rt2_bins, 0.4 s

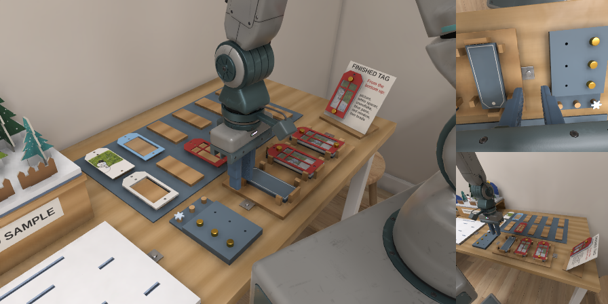R 389 95 63, 0 -1 -100, -33 94 -1, 24. Base. Camera -57 378 496, 71 -40 -58, -49 -87 1

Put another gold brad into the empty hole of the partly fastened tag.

0 99 180 123 128 128 128 200 128 128 128
